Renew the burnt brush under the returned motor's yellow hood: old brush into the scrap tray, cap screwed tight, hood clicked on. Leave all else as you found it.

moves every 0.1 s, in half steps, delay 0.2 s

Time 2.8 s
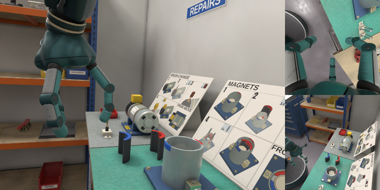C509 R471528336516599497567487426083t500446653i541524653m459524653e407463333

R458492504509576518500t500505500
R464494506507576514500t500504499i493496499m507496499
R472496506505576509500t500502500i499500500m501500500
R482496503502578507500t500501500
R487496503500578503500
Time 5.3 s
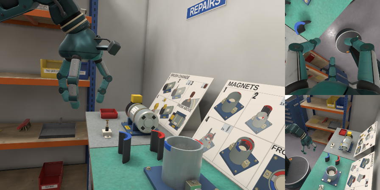C509 R467524377500600501419501442074t500455653i539522653m461522653e389484361

B555504577
B556504577
B554504574
B551504571
B547503565
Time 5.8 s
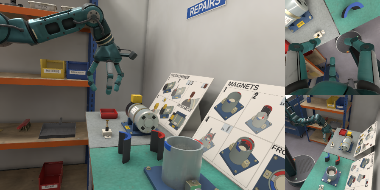C509 R469524435500600500438500421074t500455653i539522653m461522653e399484397

B541503556
B534502547
B527502536
R499498494 B518501524
B509501512
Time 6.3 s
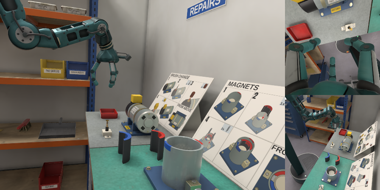C509 R461524475500600500456500410074t500455653i539522653m461522653e400484424

R502498491 B507501500
B515501488
B529500474
B543499460
B554498450
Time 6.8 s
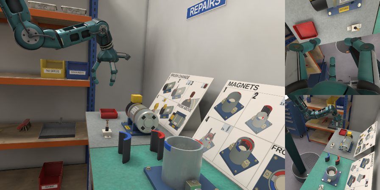C509 R463523480500600501455501411074t500455653i539522653m461522653e402484432

R505506512 B559497446
B559497445
B555497449
B548498456
B536498467
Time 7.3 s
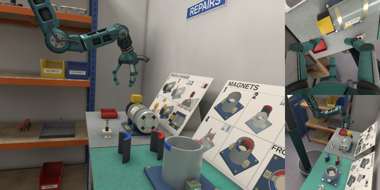C509 R489524492500600500439500421074t500455653i539522653m461522653e419484453

B521499480
hold
R494496495
hold
hold
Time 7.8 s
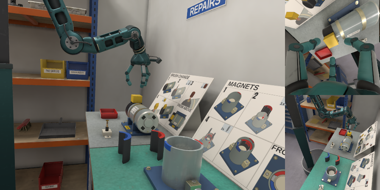C509 R498524493500600500434500425074t500455653i539522653m461522653e426484460

hold
hold
hold
hold
hold
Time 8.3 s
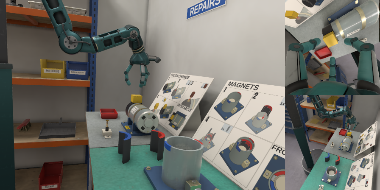C509 R498524493500600500434500425074t500455653i539522653m461522653e425484460

R497508500500502500500
R498522509500504500500
R498540512500504500500
R497554510500504500500
R496560505
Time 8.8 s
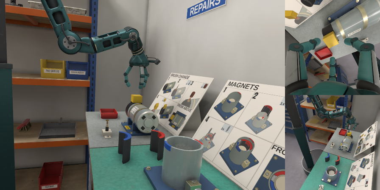C509 R497528494500600500433500426074t500455653i539522653m461522653e424485460

R497556500
R498544499
R500530500
R502514501
R500504500
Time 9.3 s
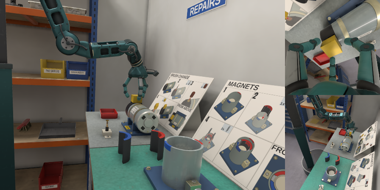C509 R497541495500600500432500427074t500455653i539522653m461522653e423485459

hold
hold
Rt500506500i495497500m505497500
Rt500511500i490494500m510494500
Rt500512500i489494500m511494500
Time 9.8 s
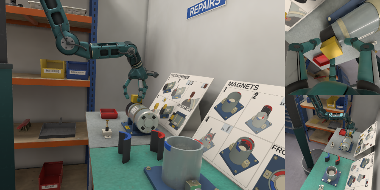C509 R497542495500600501432500427072t500455653i538522653m462522653e422485459

Rt500513500i489494500m511494500
Rt500505499i494497498m506497498
Rt500515494i483490492m518489492
Rt500527487i470483481m533481480
Rt500535482i465480475m540477472
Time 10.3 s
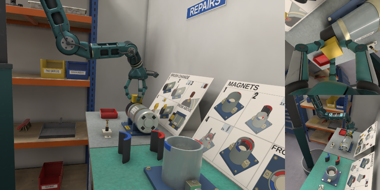C509 R497542495500600501432500427047t500466653i525514651m471516653e422485459

R500494500i467481477
R499488502t500533483i468481478m539477474
R499480502498500499500i469482479
R500472500
R500468500
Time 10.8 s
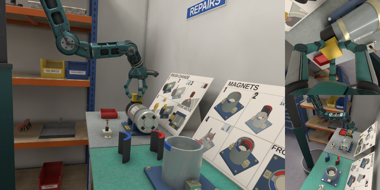C509 R497539495501600500432501427043t500468652i522513649m472516651e422485459

R501466498
R500474500
R500488500
hold
hold
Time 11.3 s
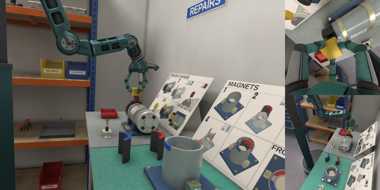C509 R497533495501600500432501427043t500468652i522513649m472516651e423485460

R496500515499498502500
R489500532499494502500i469482480m538476474
R478502562500488500500m538476473
R470504584500484500500m538476473
R465512596500480500500m538476473
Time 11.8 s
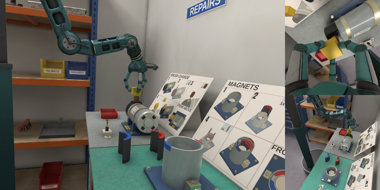C509 R494533502500600500435500424043t500468652i522513649m472516651e423485462

R468526593500480500500m538476473
R474554569502486501500m538476473
R483580543503492500500m538476473
R491596521503496500500m538476473
R498600506m538476473
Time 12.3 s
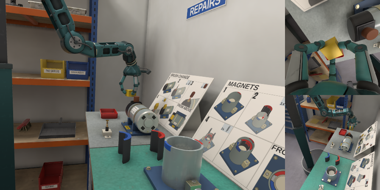C509 R487545522500600499447499415043t500468652i522513649m472516651e424483470

R501598498m538476473
R501588498501500498500m538476473
R501564498m538475473
R501538498m538475473
R500518497i469482481m538475473
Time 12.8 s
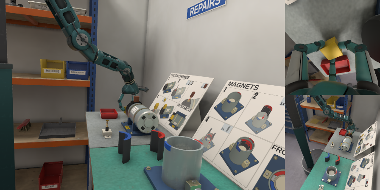C509 R487568523499600499448499415043t500468652i522513649m472516651e431478475

Rm538475473
Rm538475473
Rm538475473
Rt500526489i476486487m530480482
Rt500509497i491495497m511492496
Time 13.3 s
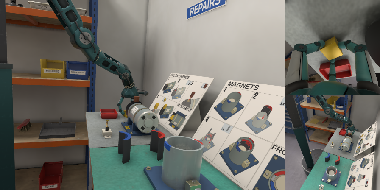C509 R487570523500600500447500415043t500468652i522513650m472516651e432477476

Rt500499500i500500501m500500501
R500500500t500499500i501500500m499500500
Rt500499500i501501500m499501500
Rt500499499i502501499m499501499
Rt500495500i507504500m496502500
Rt500492500i511506501m494504500
hold
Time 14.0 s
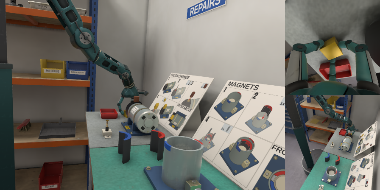C509 R487570523500600500448500415050t500464652i525514650m470518652e432477476

Rt500498501i506504502
hold
hold
hold
R500498500
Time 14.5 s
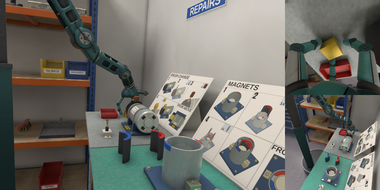C509 R487570523500600500448500415066t500459653i536521653m464521652e432477476

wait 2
R500498500
R500486500
R500470500
R500442500
R500414500
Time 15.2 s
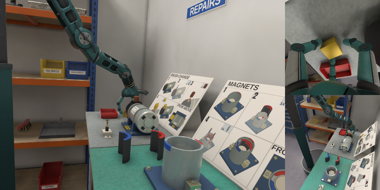C509 R487568523500600500448500415066t500459653i536521653m464521652e430479474

R500400500
R501398496
R507400482499506502500
R514412465499512502500
R525440438499520502500
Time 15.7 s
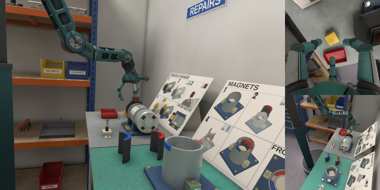C509 R487544522501600500447501415066t500459653i536521653m464521652e423483469

R531470414499526502500
R533490406499530502500
R534498411500528500500
R525500435500522500500
R515500460498514499500
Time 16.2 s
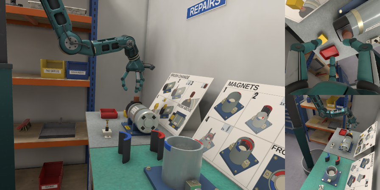C509 R494533503500600500430500429066t500459653i536520653m464521652e423485462

R507500482
hold
hold
R502516501t500503500i497498500m502499501
R500532500t500509500i492496500m507496501
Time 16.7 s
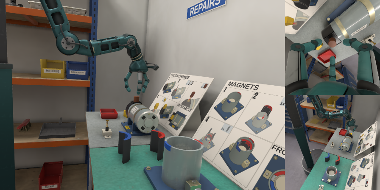C509 R497533495500600500424500435066t500459653i536520653m464521652e422485460

R500538500t500512500i490494500m510494501
R499536502t500504499i495497499m504497499
R499522502t500515495i481489493m519489493
Rt500502500i498499500m503498500
Rt500511497i488493495m513492495
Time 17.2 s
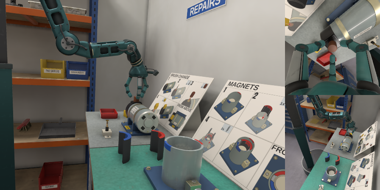C509 R497541495500600500424500435047t500468652i527516652m472516652e422486460

Rt500495502i507504503m495503503
Rt500499502i502501502m499501502
R500500500500498500500t500502502i505503503m495503503
Rt500510501
R500500500500498500500i500500501m501500500
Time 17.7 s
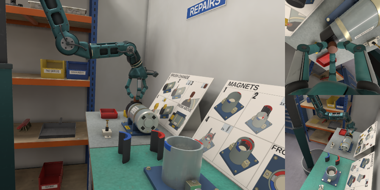C509 R497541495500600500425500434036t500474652i523513652m477513652e422486460

R500500500500496500500t500507496i488493495m513493495
Rt500516490i473484485m527484485
R498500499499496502500t500526482i463478473m537479473
Rt500527483
R500498500500490500500m534480474
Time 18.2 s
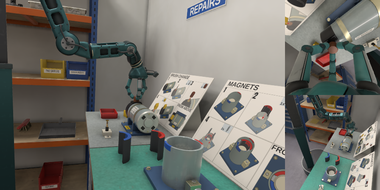C509 R497542495500600499426500432022t500482651i517510650m483510650e422486460

R498498499500452500500t500527482i466480473m535480472
R498496499502412501500
R500496497502392501500
R501496498503386500500
R501496498501386498500
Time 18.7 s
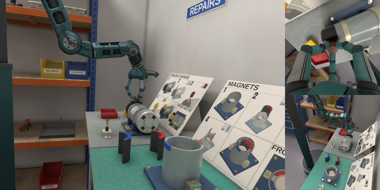C509 R497542495500600499461499408021t500482650i517510650m484509650e429483460

R501496498500386500500
R501496498502388501500
R503496500500388503500
R503496500499388502500
R503496500500388500500
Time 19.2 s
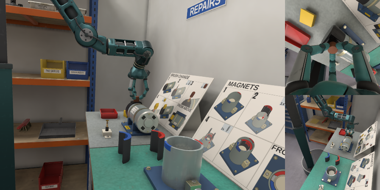C509 R497542495501600500560500420021t500482650i517510650m484509650e446471464

R503496500500388500500t500527483i467480473m534479472
R503496500500388500500i467479473m534479472
R502496501499390502500i467479473m534479472
R502494501497392500500i467479473m534479472
R502496501498394499500i467479473m534478472e486500535
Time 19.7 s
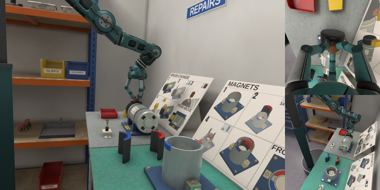C509 R497542495501600501600499510021t500482650i517510650m484509650e460453476

R502496501500396500500i467479473m534478472
R502496501498394499500i467479473m534478472
R502496501498392499500i467479473m534478472
R502496501498388499500i467479472m534478471
R500496503500388497500i467479472m534478471
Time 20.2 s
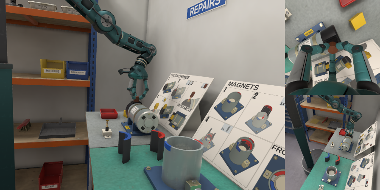C509 R497542495500600501548499588021t500482650i517510650m484509650e449462480

R500496503500388497500i467479472m534478471
R500496503500388497500i467479472m534478471
R500496503500386497500i467479472m534478471
R499496502500386497500i467478472m534478471
R499496502500388497500i467478472m533478471
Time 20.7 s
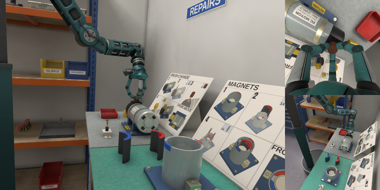C509 R497542495499600501450499587021t500482650i517510650m484509650e432478474

R499496502501388498500i467478472m533477471
R499496502501388498500i467478472m533477471
R499496502501392498500i467478472m533477471
R500496500503420497500i467478472m533477471
R500496500503462497500i467478472m533477471
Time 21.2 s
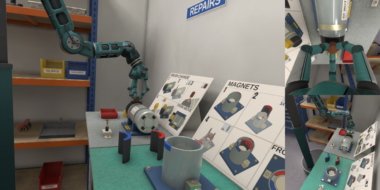C509 R497541495498600499400498502021t500482650i517510650m484509650e422485464

Ri467478473m533477471
Rt500524486i470479476m531478475
Rt500518490i476482483m524481482
Rt500518491i477483484m524482483
Ri477483484m524481483
R500494500i477482484m524481483
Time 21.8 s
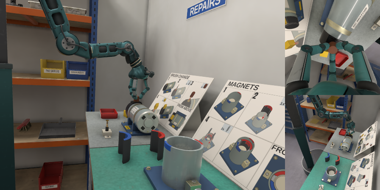C509 R497541495500600500403500476022t500481651i517510650m483510650e421486462

Ri477482484m524481482
Rt500520489i476481482m525480480
Rt500523486i472480478m529478476
Rt500526484i469478474m532477472
Rt500520489i475483482m525482481
R498494499500502500500t500506497i492494496m508494496
Rt500499500i501500500m499500500
R500496500500504500500t500498500i501501500m499501500
Rt500498500i501501500m499501500
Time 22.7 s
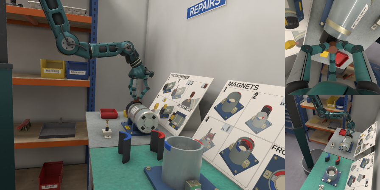C509 R497541495500600500403500477024t500481651i518510651m482510651e420486462

R497498500500502500500t500498500i501501500m499501500
R498500499500512500500t500494500i505503500m496503500
R498502499500550500500t500493501i506504501m494503501
R499502502499588502500t500494501i505503501
R499500502500606500500t500496501
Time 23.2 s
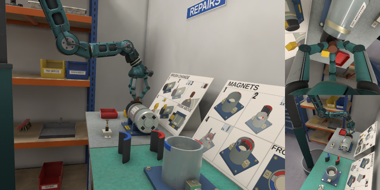C509 R497541495500600500400500494035t500475651i522513651m478513651e421485463

R502500501500610500500
R502500501498610499500m499501500
R502498501497612500500i501501500
R500500500499612502500
R500500500499612502500
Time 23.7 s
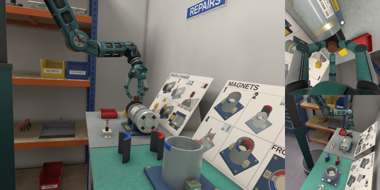C509 R497541495500600500441500581042t500471652i525514652m475515652e431478473

R500500500499612502500
R500498500500610500500
R500498500502610501500
R501498498502612501500
R501498498500612500500
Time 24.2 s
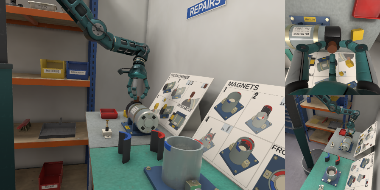C509 R497541495501600500548499587043t500471652i526515652m474515652e448463480

R501498498500610500500
R500498500502612501500
R500500500502612501500
R501502498502610501500
R500502497503610500500
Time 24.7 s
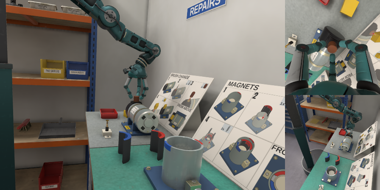C509 R497541495501600499599500513043t500471652i526515652m474515652e459454476

R498500499501612498500
R500500500501612498500
R500502500501612498500
R498502499501610498500
R498502499501610498500
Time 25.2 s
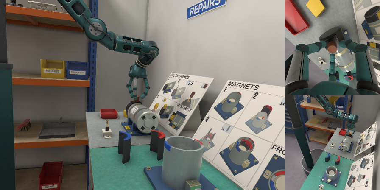C509 R497541495500600499562499422043t500471652i526515652m474515652e445472464

R500500500501604498500
R500500500501566498500
R499500502501524498500
hold
hold
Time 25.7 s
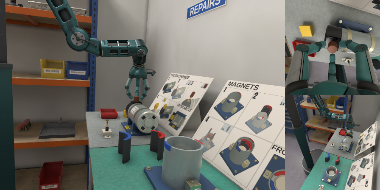C509 R497541495500600500497500400043t500471652i526515652m474515652e433481460

hold
hold
R498502499
R500504497
hold
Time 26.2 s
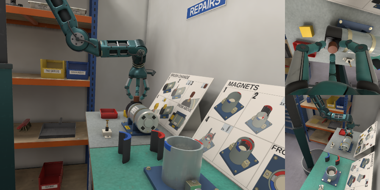C509 R497541495501600500497500400043t500471652i526515652m474515652e432481460

hold
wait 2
Rt500505500i496498500m504498500
R499500502499498502500t500510500i491495500m509495500
R499500502499496502500t500511500i490494500m510494500
R500500500500496500500t500510500i490494500m510494500
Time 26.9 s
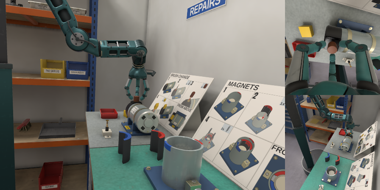C509 R497541495500600500497500400039t500473652i525514652m476514652e433481460

Rt500503499i496498498m504498498
R500500500500490500500t500515492i481489488m519489488
R500500500500452500500t500526483i468482474m532482474
R501498498500412500500t500531479i464479469m536479469
R501498498500392500500
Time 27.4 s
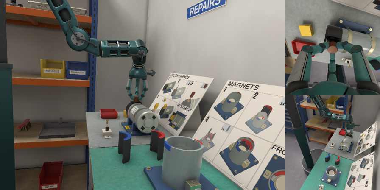C509 R497542495500600500506500400022t500481652i517510652m484509652e436479461

R501496498500388500500
R501496498500388500500t500529481
R500496500499390502500
R502496501499390502500
R502496501500388500500
